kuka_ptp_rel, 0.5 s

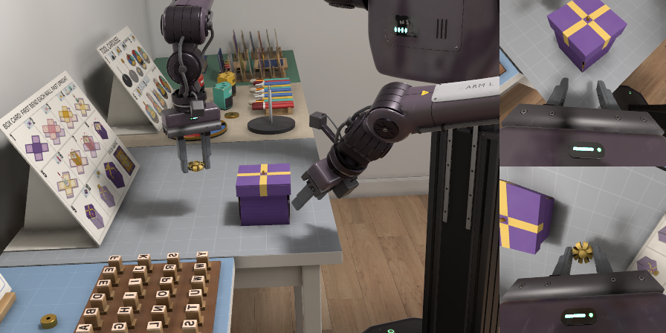R joints 107 60 -120 104 -74 4 66, 457 -319 116, 0 -1 -100, 92 -39 0, 36. L joints 70 34 -98 111 -37 -6 63, 371 -85 76, -2 -67 -74, -100 3 0, 50. Torso joints 743. Base. Camera 1161 619 568, -63 -69 -37, -72 69 -6

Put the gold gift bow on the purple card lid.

R: PTP_REL {A1 0.21, A2 -3.56, A3 3.05, A4 19.48, A5 -1.43, A6 -3.47, A7 23.07}
R: GRIP(34.1)
L: PTP_REL {A1 0.02, A2 -0.06, A3 0.01, A4 -0.07, A5 -0.03, A6 0.03, A7 0.03}
